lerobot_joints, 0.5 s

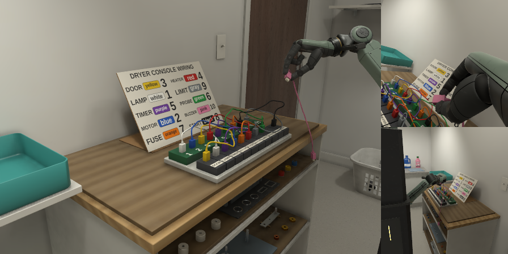R joints 104 1 132 56 -80 -25, 191 -457 1105, 53 -32 -79, 42 -70 57, 3, tips 18 41 148, 21 71 150, 8 55 75, -14 52 68. Torso joints 697. Base. Camera 1205 -25 1267, -72 -62 -32, -65 76 0
{"j1.pos": 103.8, "j2.pos": 0.7, "j3.pos": 132.4, "j4.pos": 56.3, "j5.pos": -80.1, "j6.pos": -25.0, "grip.pos": 2, "thumb_x.pos": 17.9, "thumb_y.pos": 40.9, "thumb_z.pos": 148.1, "index_x.pos": 21.4, "index_y.pos": 70.8, "index_z.pos": 149.8, "middle_x.pos": 8.0, "middle_y.pos": 54.6, "middle_z.pos": 75.4, "ring_x.pos": -13.7, "ring_y.pos": 51.6, "ring_z.pos": 67.6, "t1.pos": 696.9, "forward.pos": 0.0, "left.pos": 0.0, "turn_left.pos": 0.0}

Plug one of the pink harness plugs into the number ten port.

{"j1.pos": 97.5, "j2.pos": 9.7, "j3.pos": 118.7, "j4.pos": 46.0, "j5.pos": -78.4, "j6.pos": -59.7, "grip.pos": 0, "thumb_x.pos": 25.1, "thumb_y.pos": 73.5, "thumb_z.pos": 134.2, "index_x.pos": 27.5, "index_y.pos": 39.6, "index_z.pos": 134.7, "middle_x.pos": 8.0, "middle_y.pos": 54.6, "middle_z.pos": 75.5, "ring_x.pos": -13.7, "ring_y.pos": 51.6, "ring_z.pos": 67.7, "t1.pos": 696.9, "forward.pos": 0.0, "left.pos": 0.0, "turn_left.pos": 0.0}
